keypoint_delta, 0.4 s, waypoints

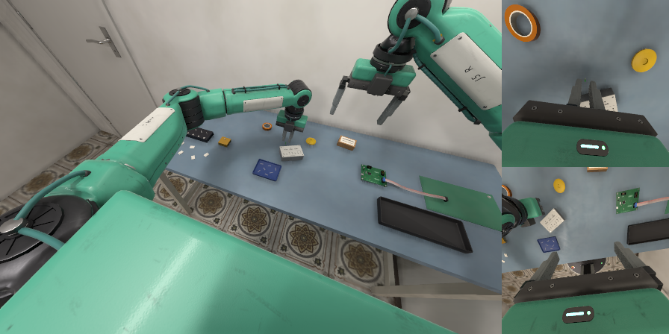R 284 275 383, 0 100 0, 93 0 -37, 110. L 158 515 540, -1 100 1, 93 2 -38, 15. Camera 552, 0 80 60, 100 0 0

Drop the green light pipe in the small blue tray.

R500500500500500500500500500 L500516500
